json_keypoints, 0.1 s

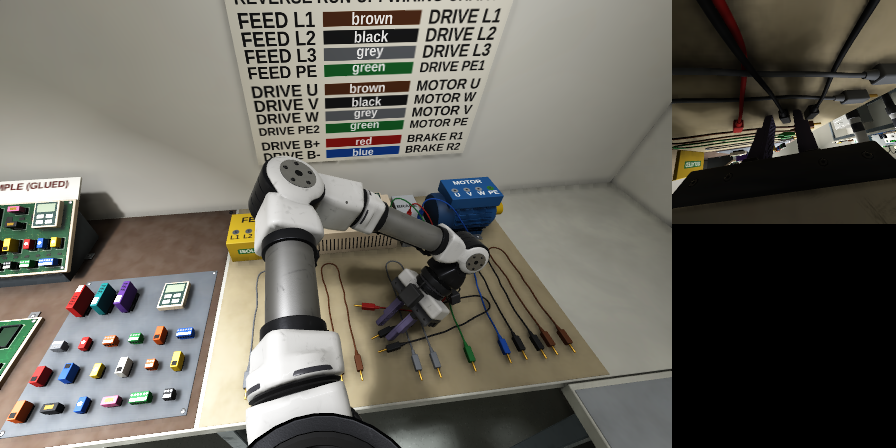R 546 -146 17, -25 65 -71, -93 -36 0, 26. Base. Head -6 43. Camera 252 -8 608, 72 -7 -69, -10 -100 0
{"arm": {"points": [576.3, -224.6, 102.2, 567.3, -137.6, 16.8, 524.2, -154.4, 16.8]}, "base": [0.0, 0.0, 0.000], "head": [-0.099, 0.759]}

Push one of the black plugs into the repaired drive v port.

{"arm": {"points": [575.8, -223.5, 101.0, 554.7, -141.3, 15.6, 535.8, -148.6, 15.6]}}
